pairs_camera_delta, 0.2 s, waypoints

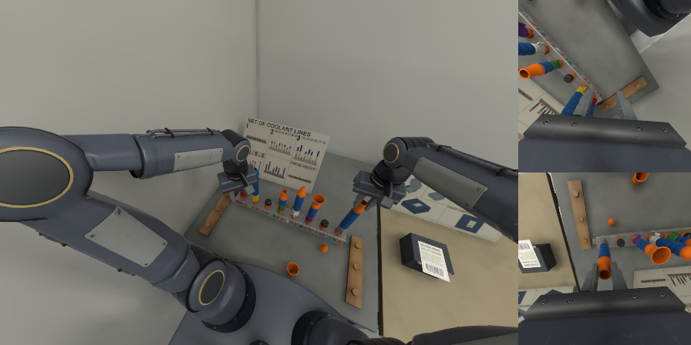R 324 102 544, 1 65 76, -92 -30 26, 22. L -65 81 599, 0 66 75, -92 29 -25, 42. Base. Camera 742, 0 -66 -75

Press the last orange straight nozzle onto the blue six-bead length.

R: position x=-1 y=+4 z=+4 rotation rx=-0.4 ry=-0.2 rz=+0.2 grip=+20 | L: position x=+0 y=+0 z=+0 | base forward=+0 left=+0 turn_left=+0.0
